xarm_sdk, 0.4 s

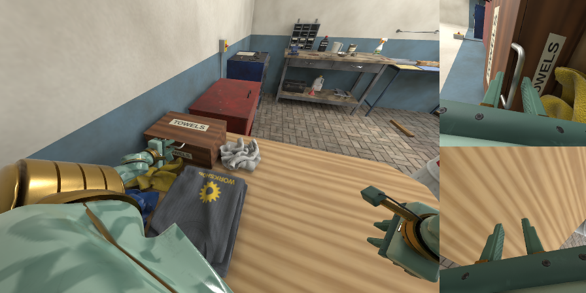R 454 -138 1014, 43 1 -90, 90 -1 43, 30. L 354 565 937, 86 38 -35, -32 -13 -94, 30. Base. Head 42 42. Camera 125 56 1389, 55 50 -67, 67 -74 0
right.set_servo_cartesian([454.3, -138.0, 1014.4, 154.8, -0.9, 89.7])
right.set_gripper_position(232)
left.set_servo_cartesian([353.6, 564.8, 936.9, -110.5, 0.4, -66.4])
left.set_gripper_position(232)
base.move(0.0, 0.0, 0.0)
head.move(42.0, 41.9)

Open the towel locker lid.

right.set_servo_cartesian([454.6, -137.9, 1014.3, 154.8, -0.9, 89.8])
left.set_servo_cartesian([358.3, 565.8, 956.0, -109.0, 0.2, -66.8])
left.set_gripper_position(170)
base.move(0.0, 0.1, 0.0)
